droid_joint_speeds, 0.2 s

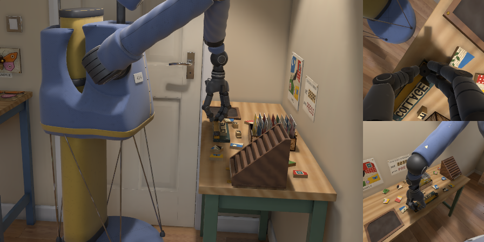R joints 127 11 -113 132 -55 18 165, 481 67 866, 0 0 -100, 71 70 0, 15, tips 0 -20 177, 15 18 178, -15 18 178. Torso joints 512. Base. Camera 824 -1874 1414, -24 93 -28, 97 26 3

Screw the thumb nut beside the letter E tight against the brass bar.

[0.01, 0.00, 0.00, 0.01, 0.00, 0.00, -0.34, 0.91, 0.000, -0.027, 0.010, 0.000, 0.014, 0.005, 0.000, 0.022, 0.007, 0.000, 0.000, 0.000, 0.00]
